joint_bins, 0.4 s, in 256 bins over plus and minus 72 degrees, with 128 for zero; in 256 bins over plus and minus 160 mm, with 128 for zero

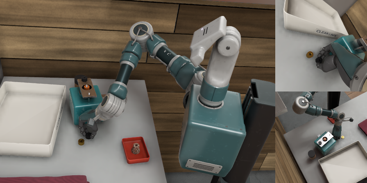R joints 103 41 -127 127 -134 77 -59, 466 -125 18, -2 1 -100, 92 -39 -3, 17, tips 15 28 124, 24 61 126, 6 60 125, -10 42 56, -22 41 51. Torso joints 622. Base. Camera 183 781 953, 9 -80 -59, -98 -19 11

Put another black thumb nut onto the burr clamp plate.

137 131 132 132 138 130 121 7 128 128 128 128 128 128 128 128 128 128 128 128 128 128 128 128 128 128 128
